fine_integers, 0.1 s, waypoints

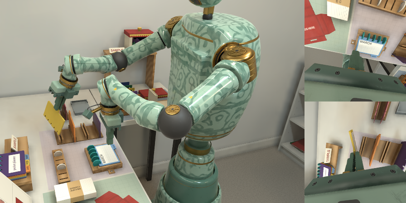R 604 -144 963, 33 -18 -93, -85 -49 -21, 4. L 440 109 938, 0 0 -100, 8 -100 0, 0. Base. Camera 628 980 1546, -33 -83 -44, -94 33 8
60389,-14356,96324,-26337,15751,-6015,389,43982,10905,93818,-31350,-1193,70,0,0,0,0

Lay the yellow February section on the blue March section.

59083,-12707,97554,-27610,10481,-11302,0,43977,10904,93824,-31442,-1213,-94,27,20,-8,-6
